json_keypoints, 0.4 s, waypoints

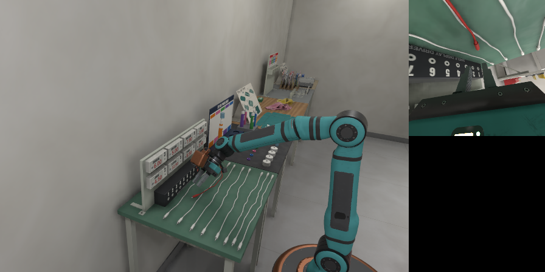R 713 -70 73, 48 55 -69, -75 66 0, 24. Base. Camera 470 1011 795, 18 -90 -39, -97 -22 5
{"arm": {"points": [655.3, -135.3, 155.7, 729.5, -84.2, 73.4, 696.6, -55.2, 73.4]}, "base": [0.0, 0.0, 0.000]}

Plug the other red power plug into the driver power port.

{"arm": {"points": [660.4, -132.4, 134.3, 731.7, -76.8, 52.4, 697.2, -49.7, 52.5]}, "base": [-0.1, 0.1, 0.000]}
